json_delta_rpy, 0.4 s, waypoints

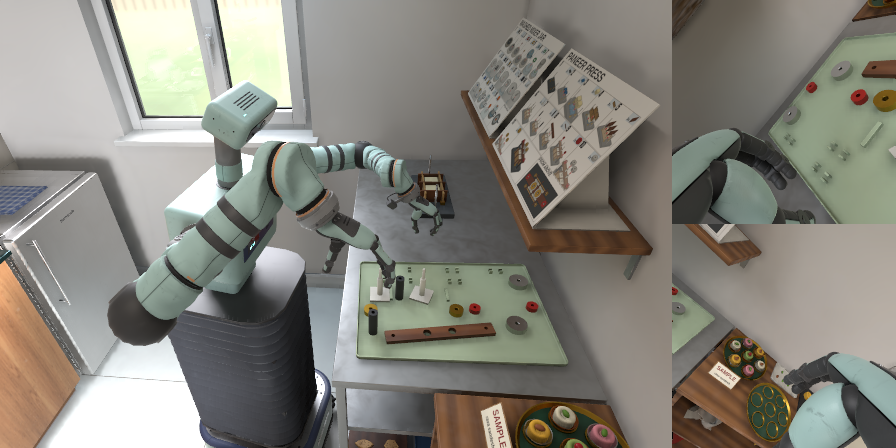R 456 -327 437, 0 0 -100, 100 0 0, 81, tips 13 -10 103, 18 89 104, 3 90 105. L 522 212 152, 0 1 -100, -99 -10 0, 30, tips 13 -18 105, 20 -61 105, 5 -60 105. Base. Camera 580 -806 874, -25 78 -57, 96 28 -4

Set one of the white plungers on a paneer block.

{"right": {"position": {"x": 0.1, "y": -0.8, "z": -0.2}}, "left": {"position": {"x": 17.3, "y": -118.4, "z": -29.8}, "rotation": {"roll": -0.3, "pitch": 0.1, "yaw": -16.8}, "grip": 0.38, "thumb": {"thumb_x": -0.1, "thumb_y": 0.6, "thumb_z": -0.3}, "index": {"index_x": -0.4, "index_y": -0.4, "index_z": -0.2}, "middle": {"middle_x": -0.1, "middle_y": 0.3, "middle_z": 0.0}}}
